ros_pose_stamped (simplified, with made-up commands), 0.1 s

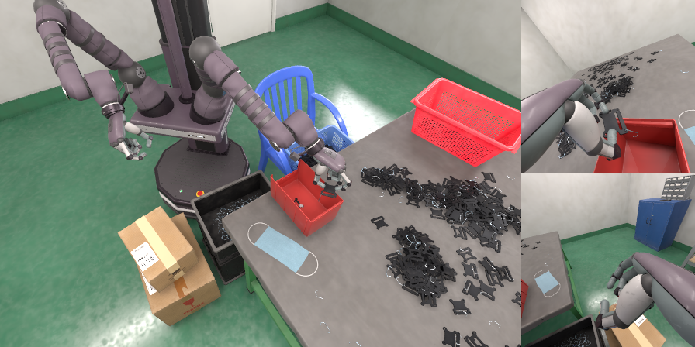R 528 114 972, 0 63 -78, 100 0 0, 11, tips 15 22 121, 16 60 123, 7 35 80, -9 32 70, -22 31 62. L 497 714 876, 25 18 -95, -23 -94 -24, 19, tips 15 -17 122, 15 -65 123, 7 -38 66, -9 -37 58, -23 -35 52. Camera 1063 580 1649, -60 -11 -79, -18 98 0
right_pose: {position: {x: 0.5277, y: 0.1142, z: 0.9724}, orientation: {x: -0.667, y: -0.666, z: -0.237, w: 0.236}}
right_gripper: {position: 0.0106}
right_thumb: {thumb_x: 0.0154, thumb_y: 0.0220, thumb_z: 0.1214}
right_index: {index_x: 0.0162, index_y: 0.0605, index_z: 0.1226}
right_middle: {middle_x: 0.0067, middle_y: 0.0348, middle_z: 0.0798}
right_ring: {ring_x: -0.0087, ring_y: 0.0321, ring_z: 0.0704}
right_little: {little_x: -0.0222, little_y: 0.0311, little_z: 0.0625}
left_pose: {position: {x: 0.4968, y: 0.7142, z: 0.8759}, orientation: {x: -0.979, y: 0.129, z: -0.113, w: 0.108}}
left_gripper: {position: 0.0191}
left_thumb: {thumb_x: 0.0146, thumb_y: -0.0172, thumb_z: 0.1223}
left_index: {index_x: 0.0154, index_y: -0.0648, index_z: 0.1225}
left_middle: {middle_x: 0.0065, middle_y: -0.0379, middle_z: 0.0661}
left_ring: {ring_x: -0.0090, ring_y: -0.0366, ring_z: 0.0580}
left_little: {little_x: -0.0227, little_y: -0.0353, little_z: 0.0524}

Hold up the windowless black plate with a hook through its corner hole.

right_pose: {position: {x: 0.5215, y: 0.1238, z: 0.9515}, orientation: {x: -0.650, y: -0.649, z: -0.281, w: 0.279}}
right_gripper: {position: 0.0113}
right_thumb: {thumb_x: 0.0164, thumb_y: 0.0222, thumb_z: 0.1215}
right_index: {index_x: 0.0151, index_y: 0.0614, index_z: 0.1229}
right_middle: {middle_x: 0.0066, middle_y: 0.0358, middle_z: 0.0799}
right_ring: {ring_x: -0.0087, ring_y: 0.0321, ring_z: 0.0697}
right_little: {little_x: -0.0222, little_y: 0.0320, little_z: 0.0627}
left_pose: {position: {x: 0.4974, y: 0.6477, z: 0.8843}, orientation: {x: -0.974, y: 0.180, z: -0.061, w: 0.121}}
left_gripper: {position: 0.0038}
left_thumb: {thumb_x: 0.0148, thumb_y: -0.0232, thumb_z: 0.1212}
left_index: {index_x: 0.0164, index_y: -0.0589, index_z: 0.1204}
left_middle: {middle_x: 0.0065, middle_y: -0.0371, middle_z: 0.0668}
left_ring: {ring_x: -0.0090, ring_y: -0.0366, ring_z: 0.0578}
left_little: {little_x: -0.0227, little_y: -0.0347, little_z: 0.0531}
